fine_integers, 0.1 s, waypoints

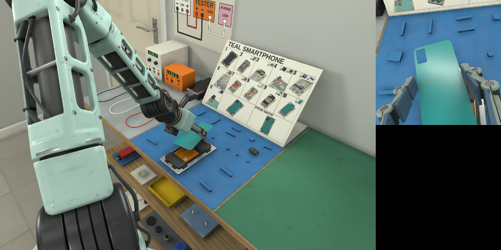R 591 4 75, 63 -20 -75, -30 -95 0, 76. Base. Camera -120 -171 647, 77 21 -60, 26 -96 0
59129,367,7501,28065,-4244,10649,7566,0,0,0

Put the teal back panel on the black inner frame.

56737,507,6602,26786,-7041,10203,7092,2,11,0
